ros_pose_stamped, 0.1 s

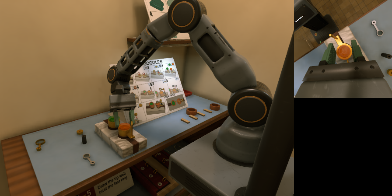R 383 224 957, -59 25 -77, 39 92 0, 45. Base. Camera -129 553 1291, 71 -60 -36, -64 -77 3
pose: {position: {x: 0.3826, y: 0.2239, z: 0.9568}, orientation: {x: -0.187, y: -0.922, z: -0.067, w: 0.333}}
gripper: {position: 0.0449}
base: {forward: 0.0000, left: 0.0000, turn_left: 0.000}

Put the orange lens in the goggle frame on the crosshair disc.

pose: {position: {x: 0.3829, y: 0.2242, z: 0.9547}, orientation: {x: -0.240, y: -0.910, z: -0.086, w: 0.328}}
gripper: {position: 0.0397}
base: {forward: 0.0001, left: 0.0000, turn_left: 0.000}
